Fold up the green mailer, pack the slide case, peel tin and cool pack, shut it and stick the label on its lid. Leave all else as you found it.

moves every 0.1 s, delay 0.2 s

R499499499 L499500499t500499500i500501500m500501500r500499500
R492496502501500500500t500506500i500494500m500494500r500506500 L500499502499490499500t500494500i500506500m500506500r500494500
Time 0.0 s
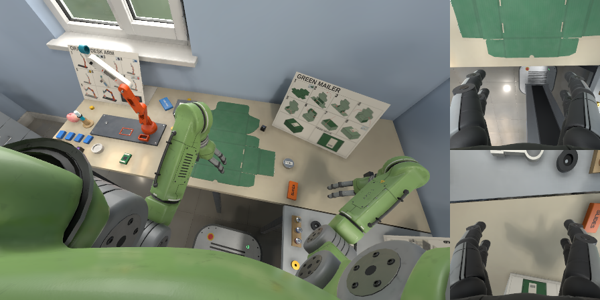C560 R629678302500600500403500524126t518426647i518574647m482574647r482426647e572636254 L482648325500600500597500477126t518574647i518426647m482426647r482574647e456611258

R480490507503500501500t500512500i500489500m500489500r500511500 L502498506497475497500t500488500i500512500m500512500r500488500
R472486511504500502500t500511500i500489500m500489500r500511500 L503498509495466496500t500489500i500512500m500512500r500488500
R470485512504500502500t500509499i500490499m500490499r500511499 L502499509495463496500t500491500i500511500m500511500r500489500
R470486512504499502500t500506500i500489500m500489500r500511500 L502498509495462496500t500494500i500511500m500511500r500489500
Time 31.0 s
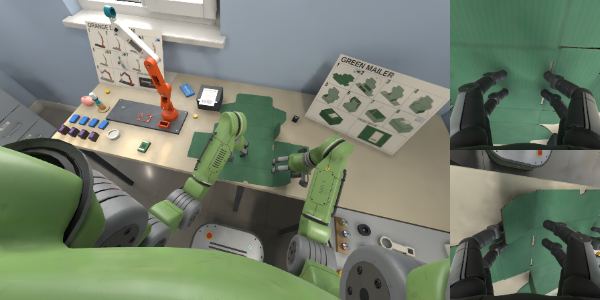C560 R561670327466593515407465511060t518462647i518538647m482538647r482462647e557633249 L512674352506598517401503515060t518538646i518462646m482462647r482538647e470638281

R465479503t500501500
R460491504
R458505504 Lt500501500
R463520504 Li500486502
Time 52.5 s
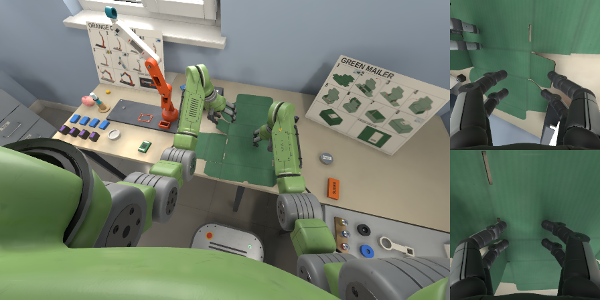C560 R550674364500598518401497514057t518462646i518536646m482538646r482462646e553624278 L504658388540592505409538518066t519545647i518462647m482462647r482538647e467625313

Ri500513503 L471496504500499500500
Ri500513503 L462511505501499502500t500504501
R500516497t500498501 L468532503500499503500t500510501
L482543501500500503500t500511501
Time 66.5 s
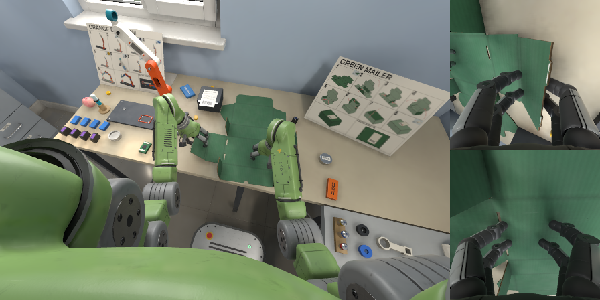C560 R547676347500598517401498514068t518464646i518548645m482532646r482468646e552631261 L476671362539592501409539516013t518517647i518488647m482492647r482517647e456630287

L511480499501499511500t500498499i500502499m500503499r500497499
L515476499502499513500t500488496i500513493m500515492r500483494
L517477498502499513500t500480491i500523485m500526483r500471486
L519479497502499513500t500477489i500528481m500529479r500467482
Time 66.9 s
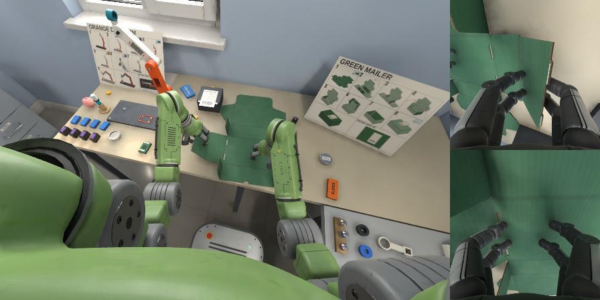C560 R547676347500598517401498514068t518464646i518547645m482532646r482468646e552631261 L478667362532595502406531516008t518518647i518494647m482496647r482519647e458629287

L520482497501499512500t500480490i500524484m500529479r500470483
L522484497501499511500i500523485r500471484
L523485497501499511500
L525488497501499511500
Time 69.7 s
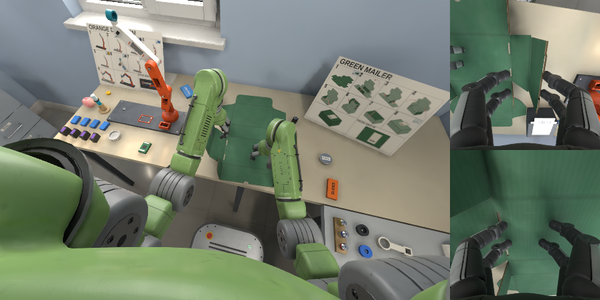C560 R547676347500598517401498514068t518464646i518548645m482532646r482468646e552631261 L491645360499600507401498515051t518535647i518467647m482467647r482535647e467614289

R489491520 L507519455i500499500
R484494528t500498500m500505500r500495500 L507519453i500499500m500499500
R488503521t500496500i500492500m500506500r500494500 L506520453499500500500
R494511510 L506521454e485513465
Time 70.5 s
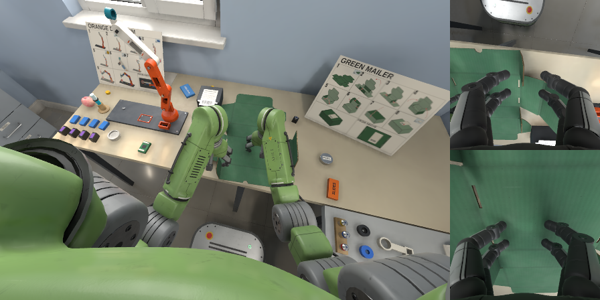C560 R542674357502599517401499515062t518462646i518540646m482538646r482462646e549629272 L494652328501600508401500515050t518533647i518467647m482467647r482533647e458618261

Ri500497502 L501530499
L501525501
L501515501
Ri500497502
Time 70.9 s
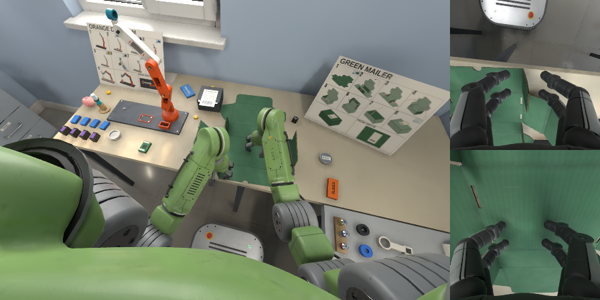C560 R542675358502599517401499514062t518461646i518539646m482538646r482462646e550627272 L495664322501600507401500515050t518533647i518467647m482467647r482533646e454624257

Rt500502501
hold
Ri500497502
Ri500497502
Rt500503501 L501501502
hold
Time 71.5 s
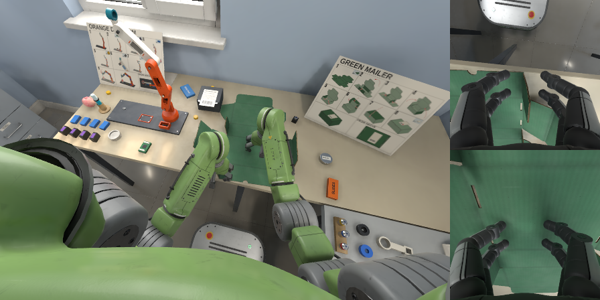C560 R541675358502599517401499514062t519461647i518539646m482538646r482462646e550627273 L495667322501600507401500515050t518533647i518467647m482467647r482533646e454626256

Ri500496502 L501501502
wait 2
Lm500509500r500491500
hold
Rt500503500 Lm500513497r500487497
Rt500504500 Lm500513497r500487497
Lm500513496r500487496
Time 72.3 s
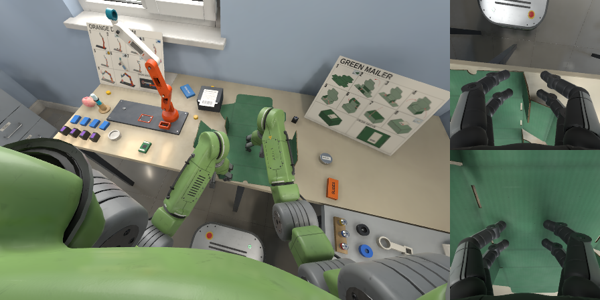C560 R541675358502599517401499514061t519461647i518539647m482538646r482462646e550627273 L495667322501600507401500515050t518533647i518467647m482473647r482528647e454626257

Lm500512496r500488496
Lm500512495r500488495
Rt499504499i500495501 Lm500512494r500488494
Lm500511494r500489494
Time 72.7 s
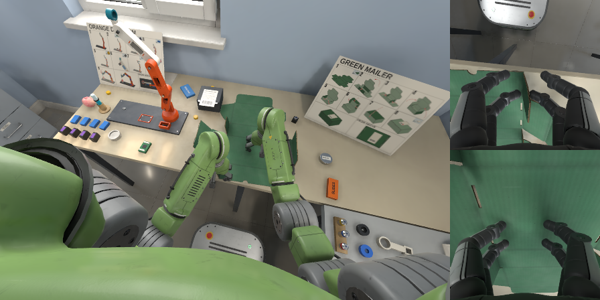C560 R541675358501599517401499514061t519461647i518539647m482538646r482462646e550627273 L495667322501600507401500515050t518533647i518467647m482487643r482513643e454626257

Lm500511494r500489494
Rt500504500 Lm500511494r500489494
hold
L501499503
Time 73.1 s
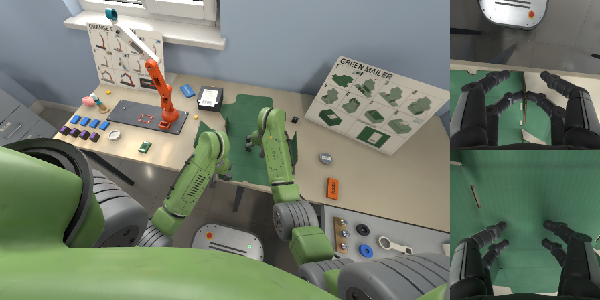C560 R541675358501599517401498514061t518462646i518539646m482538646r482462646e550627272 L495668322501600507401500515050t518533647i518467647m482493640r482508640e454626256

L502494510500501500500
L503489517
L504489522500501500500
L505491525
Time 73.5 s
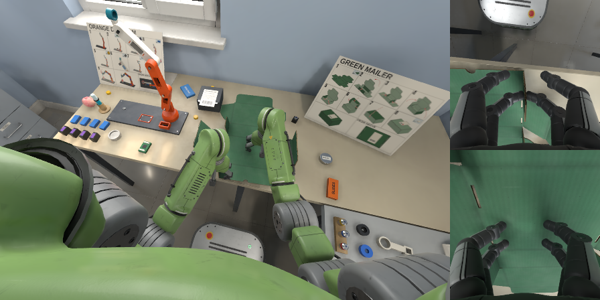C560 R542675358501599517401499514061t518462646i518539646m482538646r482462646e550627273 L495666324501600507401500516050t518533647i518467647m482493639r482507640e455626258

R502515497i500494501 L505493527
L505496527
L505501528
L505505528
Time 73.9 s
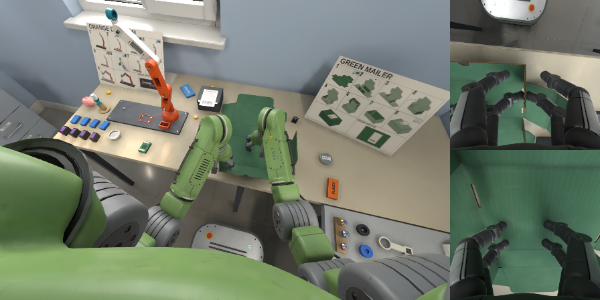C560 R542675358501598518401499515060t518462646i518539646m482538646r482462646e550627273 L497662334502600507401501516050t518533647i518467647m482493639r482507639e460624265

Rt500503501 L504509526
L504512524
L503513520
L502513515
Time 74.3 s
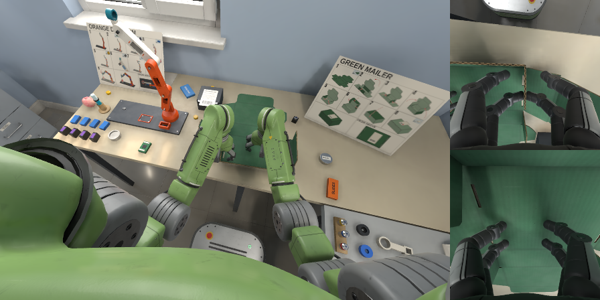C560 R541675358501598518401499515060t518462646i518539647m482538646r482462646e550627272 L499664344501600507401500516050t518533647i518467647m482494639r482507639e464624274

Ri500493501 L501509509
hold
hold
hold
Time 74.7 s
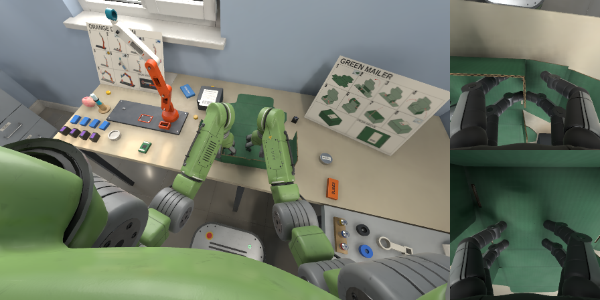C560 R541675358502598517401499515060t518462647i518539647m482538646r482462646e549627272 L499668349501600507401500516050t518533647i518467647m482493639r482507639e466625279

R502502497500503499500t500507500m500495501r500506501
R502490497500507500500t500512499i500488500m500489500r500511500
R502482499500513501500t500512499i500487499m500488500r500512500
R501477499500517502500t500505500i500494499m500489500r500511500
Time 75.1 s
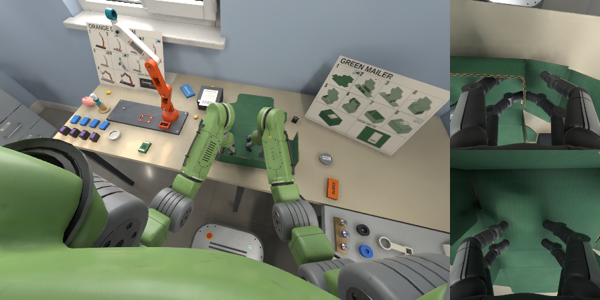C560 R542674357503599516402499518052t518467647i518535647m482536647r482464647e549627272 L499668349502600507401500516050t518533647i518467647m482493639r482507639e466625278

R500479498500519502500t500504500i500495500m500495500r500505500
R499480499499520502500t500500501i500499500m500499500r500501500
R499481499499520502500t500509498i500487497m500489497r500511497
R500481499499519502500t500501500i500498500m500498500r500501500
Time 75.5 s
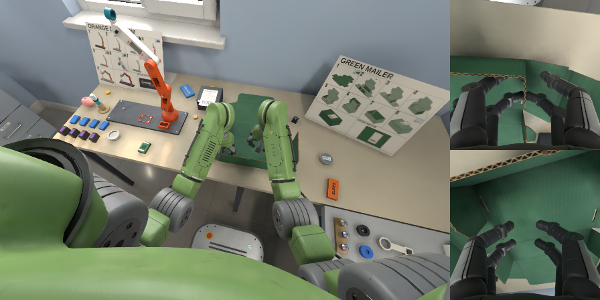C560 R542665356504599516409497542034t518475646i518526647m482525647r482476647e549625273 L499668349502600507401500516050t518533647i518467647m482494639r482507639e465625278

R500483498499519503500t500505498i500493498m500493498r500507498
R499485496499520503500t500497501i500504501m500504501r500496501
R499487493500520502500i500503501m500503501r500497501
R498490491499519502500
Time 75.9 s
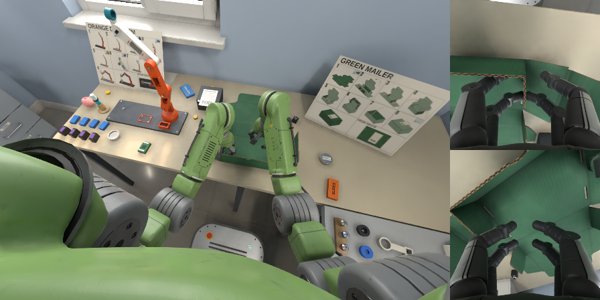C560 R542658356504599513425494566023t518480646i518519645m482519645r482481645e548622275 L499668349502600507401500516050t518533647i518467647m482494639r482507639e465625278

R497492489499519503500
R497495487499520503500
R497497484499520502500
R496498483499519502500e500498488 Le500502500
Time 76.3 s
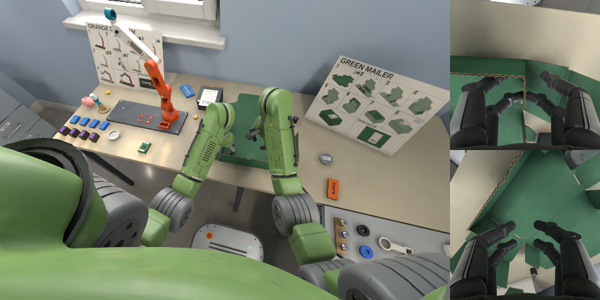C560 R541654352504599511448492585029t518477647i518523646m482523646r482477647e548621275 L499668349502600507401500516050t518533647i518467647m482494639r482507639e465625278

R496500482499519502500
R496500482499519503500
R496500482499519503500
R496500482499520502500
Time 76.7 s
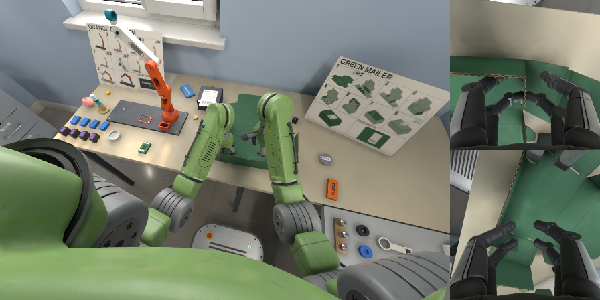C560 R539654345504600509475492596029t518477647i518523646m482523646r482477647e548622270 L499668349502600507401500516050t518533647i518467647m482494639r482507639e465626278

R495500482499520502500
R495502483499519503500
R497512486499515502500
R498522490499510501500
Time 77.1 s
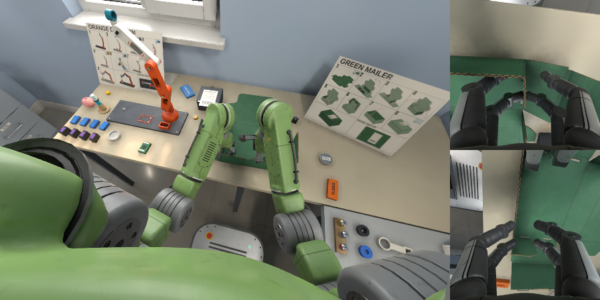C560 R537654337502600508504492600029t518477647i518523646m482523646r482477647e548623264 L499668349502600507401500516050t518533647i518467647m482494639r482507639e465626278

R499527495
R500527498
R500517499
hold
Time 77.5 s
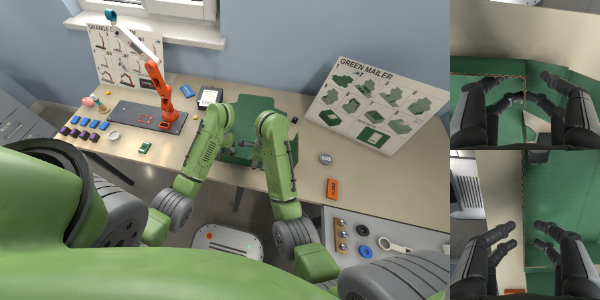C560 R536663334501600506517493598029t518477647i518523646m482523646r482477647e549630261 L499668349502600508401500516050t518533647i518467647m482494639r482507639e465626278

hold
R500500500
R500500500
R500500500500501500500t500503500i500498500m500498500r500503500
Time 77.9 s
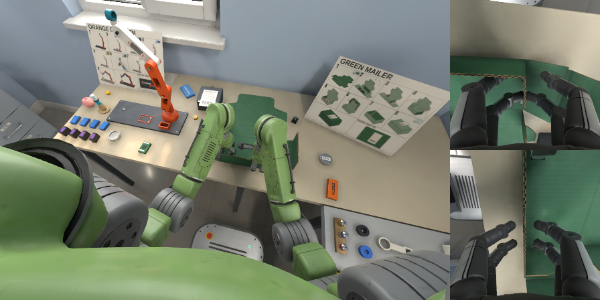C560 R536666334501600506516493598029t518477647i518523646m482523646r482477647e549633260 L499668349502600508401500516050t518533647i518467647m482494639r482507639e465626278

R499500500t500505500i500495500m500495500r500505500
Rt500505500
R498500500t500505500i500495500m500495500r500505500
R498500500t500505500i500495500m500495500r500505500
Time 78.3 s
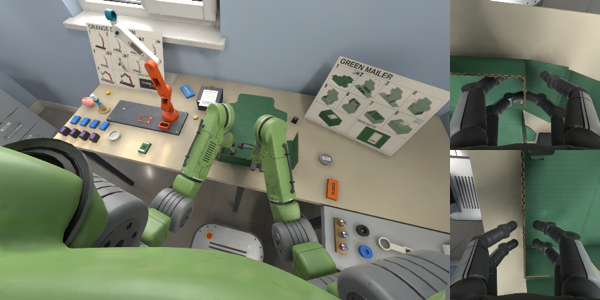C560 R536666334502600506517493598023t518481647i518520647m482520646r482480647e549633260 L499668349502600508401500516050t518533647i518467647m482494639r482507639e465626278

R498500500501501500500t500505500i500495500m500495500r500505500
R498500500t500505500i500495500m500495500r500505500
R499500500t500505500i500495500m500495500r500505500
Rt500505500i500495500m500495500r500505500
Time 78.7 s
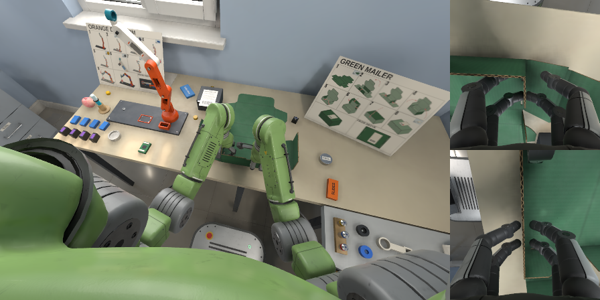C560 R535666335502600507518493598012t518487647i518515647m482515647r482486647e549633260 L499668349502600508401500516050t518533647i518467647m482494639r482507639e465626278

Rt500500499i500495500m500495500r500505500
Rt500499500i500495500m500495500r500505500
Ri500495500m500495500r500506500
Rt500504499i500495498m500495498r500507497
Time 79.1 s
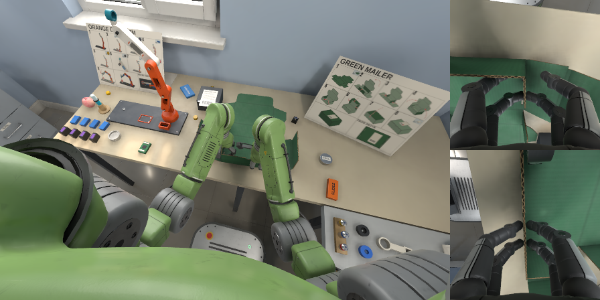C560 R535667335502600507518493598003t518490647i518509647m482509647r482490647e549633260 L499668349502600508401500516050t518533647i518467647m482494639r482507639e465626278

Rt500514494i500483491m500483491r500519490
R500501499499500500500t500521489i500473482m500472482r500530481
R500503501497500501500t500521487i500470479m500469479r500532478
R500505502496500501500t500520488i500470480m500470480r500531479
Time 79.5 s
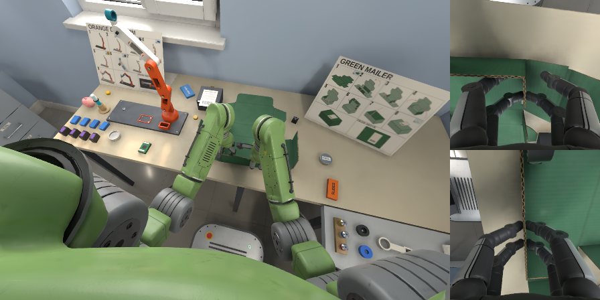C560 R535667335502600507518493598000t518492646i518506646m482506646r482492647e549633260 L499668349502600507401500516050t518533647i518467647m482494639r482507639e466626278

R501508502495500501500i500471481r500531480
R501510502494500501500i500472482m500471482e500494508 Le500502500
Rm500472482
R501510501498500500500
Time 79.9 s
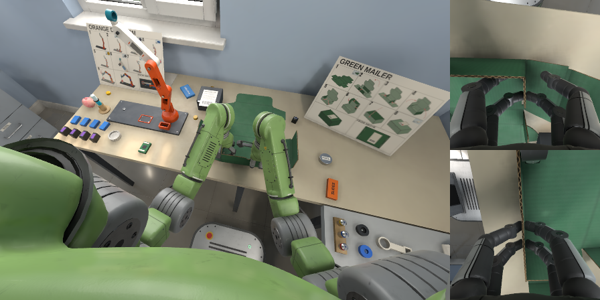C560 R535668336500600501518499598000t518492645i518504644m482505645r482492646e549632264 L499668350501600508401500516050t518533647i518467647m482494639r482507639e466626279

hold
hold
Lm500505498r500494498
Lm500501500r500499500
Lt500501500i500499500m500499500r500501500
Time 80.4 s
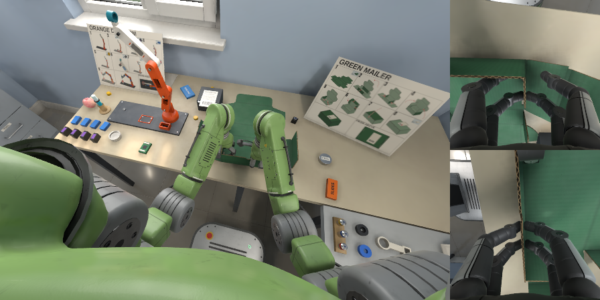C560 R535668336499600499518501598000t518491645i518504644m482504644r482492646e549630266 L499669350501600508401500516050t518533647i518467647m482493639r482507639e466627279

L501500501t500502500i500498500m500499500r500502500
L503492514t500503500i500497500m500498500r500502500
L505482530t500503500i500497500m500498500r500502500
R502509500 L507478539499500500500t500501500i500499500
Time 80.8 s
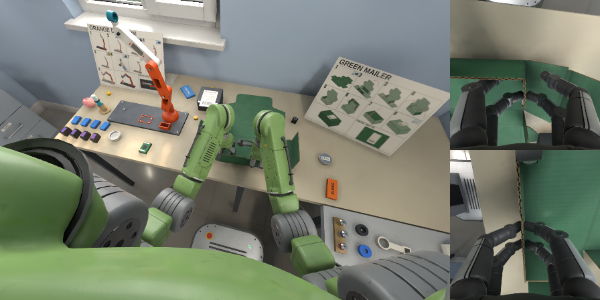C560 R536668337499600499518501598000t518492645i518504644m482504644r482492646e549630266 L499669350501600507401500516051t518534647i518466647m482492640r482509640e466627279

R504509500 L507480540t500499500i500501500m500494502r500506502
R506509500 L507484542498500501500t500497500i500503500m500484505r500516505
R507509500 L507487543497500501500m500481505r500518505
R506508498 L507489543497500501500m500484504r500515504
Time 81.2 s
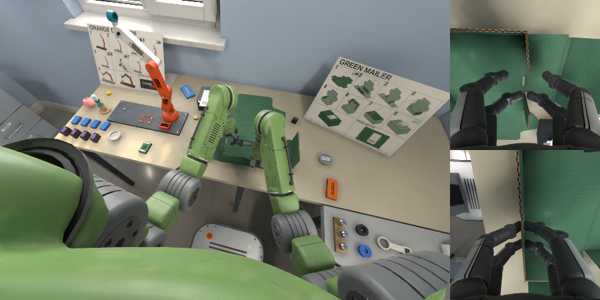C560 R536668336499600499518501598000t518492645i518504644m482505644r482492646e549630266 L502661364501600506401501516055t518536647i518464647m482489640r482512640e471621293

L506493541498500500500m500490502r500509502
L505504533499500500500r500505501
R503508498 L502516524m500497501r500503501
L501525513m500498501
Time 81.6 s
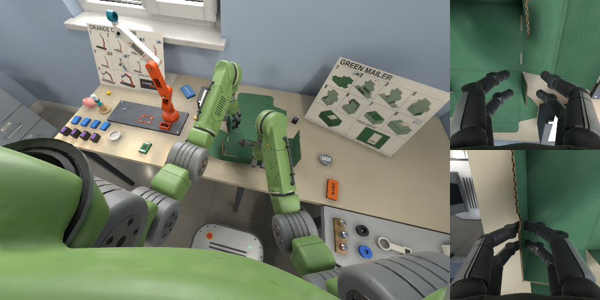C560 R537668336499600499518501598000t518492645i518504644m482504644r482492646e549630265 L505657381500600500401500516051t518533647i518467647m482471645r482530646e477611311

L501527505
L501518500
hold
hold
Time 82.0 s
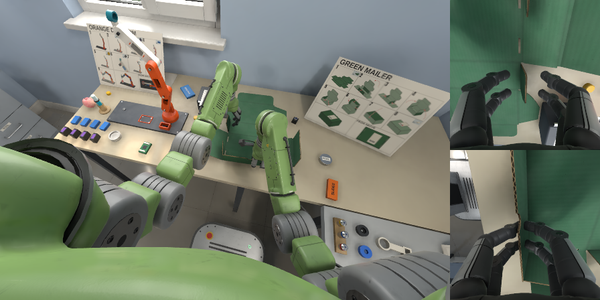C560 R537668336499600499518501598000t518491645i518504644m482504644r482492646e549630265 L505665388500600500401500516050t518533647i518467647m482467647r482533647e479611317

L501501500500500500500
hold
hold
L500500499
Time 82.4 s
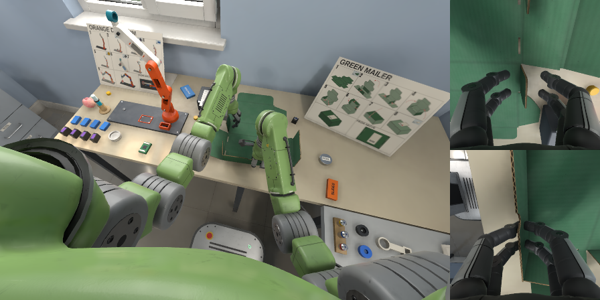C560 R537668336499600499518501598000t518491645i518504644m482504644r482492646e549630265 L505667388500600500401500516050t518533647i518467647m482467647r482533647e478612316

hold
Li500509500m500507501r500493501
L501500500m500513497r500487497
Li500507500m500513497r500487497
